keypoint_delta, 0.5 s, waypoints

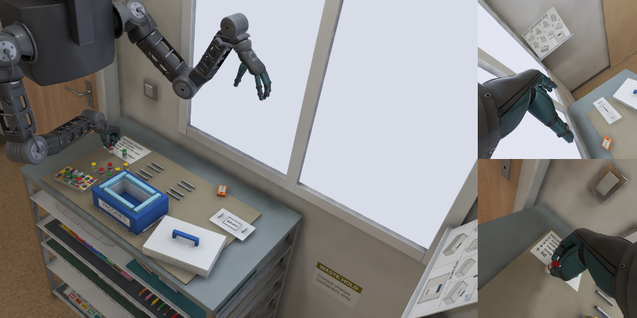R -445 1202 1608, 0 100 1, 44 0 90, 12, tips 15 33 124, 24 61 125, 6 60 125, -10 40 62. L 115 745 1380, 0 100 0, -77 0 63, 96, tips 15 12 123, 21 -106 124, 4 -106 125, -13 -107 122. Base. Camera 1270, 6 60 79, 99 -11 0

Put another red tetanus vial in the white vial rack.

R456439448501499513490499491t500508498i499496499m500497499r500501496 L500500500 B500500500
